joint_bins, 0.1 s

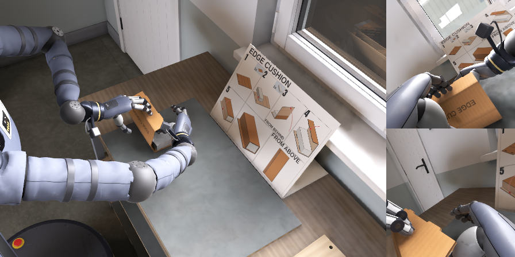R joints 66 10 -115 50 29 35 108, 567 110 61, -35 80 -48, 84 50 20, 91, tips 17 -2 124, 21 103 125, 4 103 125, -12 104 122, -28 103 103. L joints 53 36 -99 125 -20 -95 104, 472 93 112, 51 -1 -86, -85 -12 -51, 77, tips 15 -1 124, 21 -92 126, 4 -94 125, -13 -93 122, -27 -94 108. Torso joints 706. Camera 272 -813 1091, 27 61 -74, 92 -40 0

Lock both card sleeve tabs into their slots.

128 128 128 128 128 128 128 246 128 128 128 128 128 128 128 128 128 128 128 128 128 128 128 128 128 128 128 128 128 128 202 128 128 128 128 128 128 128 129 128 128 128 128 128 128 128 128
